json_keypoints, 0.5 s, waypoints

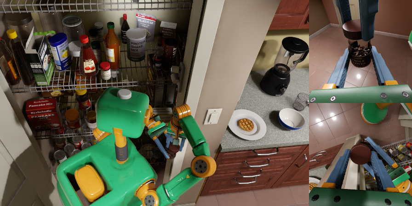R 286 -37 1260, -1 0 -100, -59 81 1, 45. L 283 -29 1202, -4 -95 -32, -100 3 2, 43. Camera -189 -448 2213, 43 51 -74, 80 -60 5
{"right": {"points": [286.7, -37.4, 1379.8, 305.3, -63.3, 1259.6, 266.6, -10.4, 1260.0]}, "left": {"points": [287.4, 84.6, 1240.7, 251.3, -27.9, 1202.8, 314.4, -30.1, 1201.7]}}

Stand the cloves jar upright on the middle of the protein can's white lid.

{"right": {"points": [284.7, -28.8, 1376.7, 300.1, -50.5, 1256.4, 267.3, -5.7, 1257.0]}, "left": {"points": [287.5, 83.9, 1240.9, 256.1, -28.7, 1202.7, 309.7, -30.6, 1201.8]}}
